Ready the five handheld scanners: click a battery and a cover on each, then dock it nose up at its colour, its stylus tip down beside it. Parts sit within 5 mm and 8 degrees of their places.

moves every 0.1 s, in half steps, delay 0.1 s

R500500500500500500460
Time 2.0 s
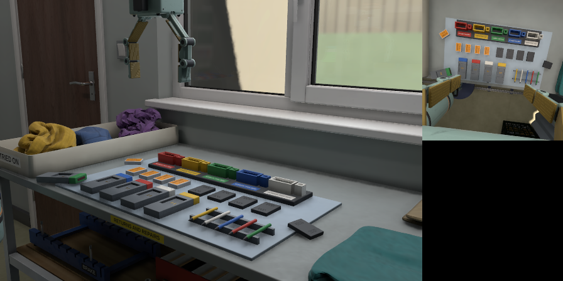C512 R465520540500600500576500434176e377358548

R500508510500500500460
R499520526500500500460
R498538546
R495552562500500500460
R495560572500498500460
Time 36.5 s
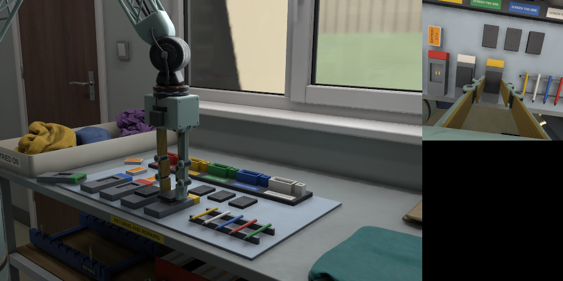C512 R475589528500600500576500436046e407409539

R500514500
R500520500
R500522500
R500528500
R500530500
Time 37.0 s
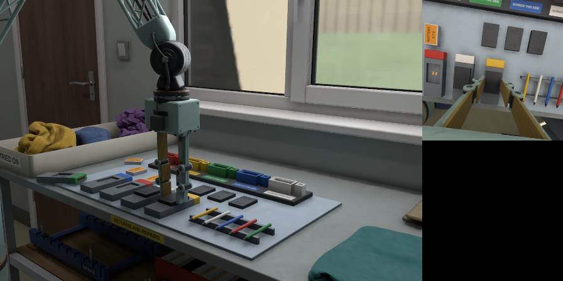C512 R475591528500600500577500436046e409410538

hold
hold
R500516500
R500504500
R500496500
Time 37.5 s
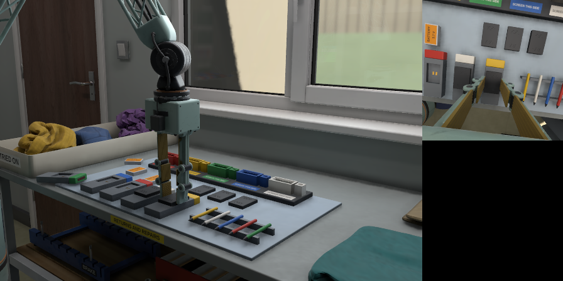C512 R475591528500600500577500436046e408410538

R500490500
hold
hold
hold
hold
R500504500
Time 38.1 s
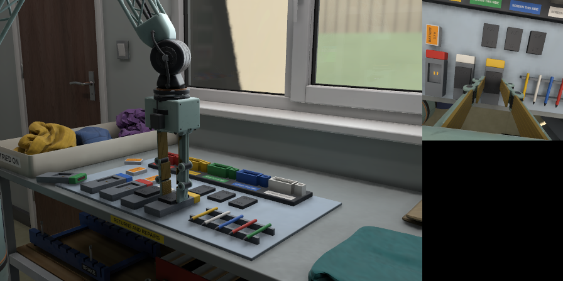C512 R475590528500600500577500436046e407409539

R500510500500500500511
hold
hold
hold
hold
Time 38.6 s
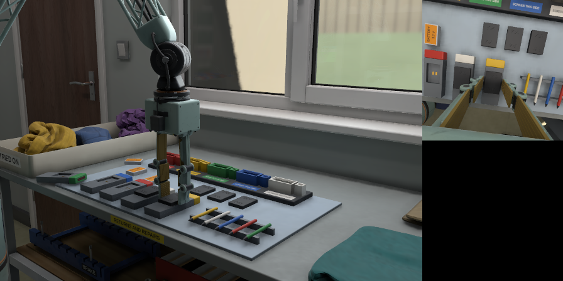C512 R475591528500600500577500436058e408410538

hold
R500482500
R500464500500500500494
R510460500
R526472501
R552486502
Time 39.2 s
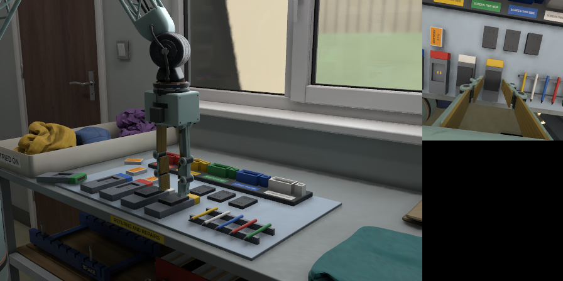C512 R477584528501600500577500436052e405407539

R574492503
R590502504500502500500
R596504506
R598506506500502498500
R594508504
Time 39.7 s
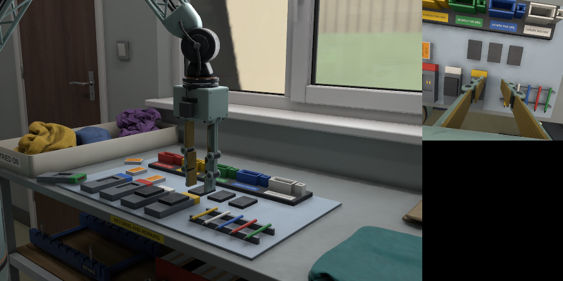C512 R501583529499600500576501435052e418417540

R584508502
R572506503500502496500
R552504504
R536502502
R518502501
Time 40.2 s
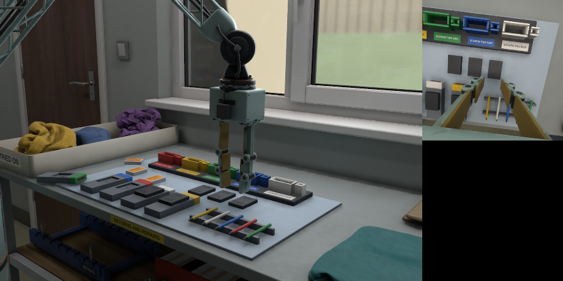C512 R517585529498600500575501434052e428425540

R506500500
hold
hold
B500502500
B500509500
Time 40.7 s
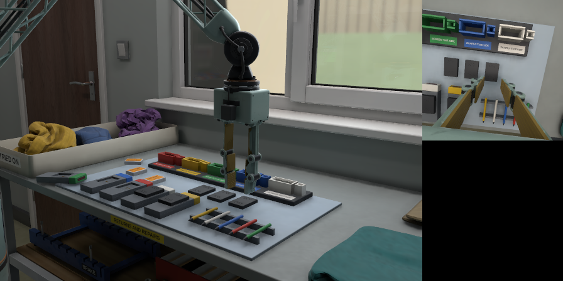C512 R518585529500600500575500434052e427425540

B500520500
B500531500
B499540500
B499548501
B500554501
